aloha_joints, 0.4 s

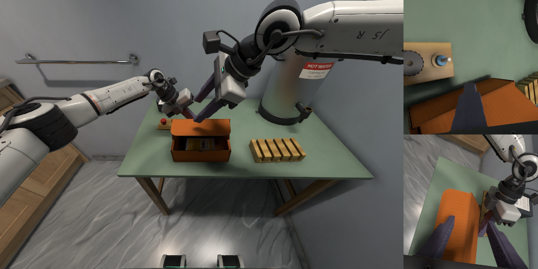R joints 116 33 -101 105 -76 53 -23, 499 9 241, 31 50 -81, 94 -1 35, 64. L joints 82 18 -85 54 -69 66 29, 617 15 73, 5 -57 -82, -1 -82 57, 0. Torso joints 296. Base. Head 0 46. Camera 151 0 486, 70 0 -72, 0 -100 0
[1.434, 0.321, -1.488, 0.941, -1.198, 1.150, 0.507, 0.00, 2.021, 0.573, -1.765, 1.825, -1.335, 0.923, -0.404, 0.50, 0.296, 0.000, 0.000, 0.000, 0.000, 0.801]

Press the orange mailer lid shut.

[1.434, 0.322, -1.490, 0.943, -1.201, 1.145, 0.514, 0.00, 1.985, 0.589, -1.821, 1.901, -1.436, 0.846, -0.338, 0.50, 0.296, 0.000, 0.000, 0.000, 0.000, 0.800]
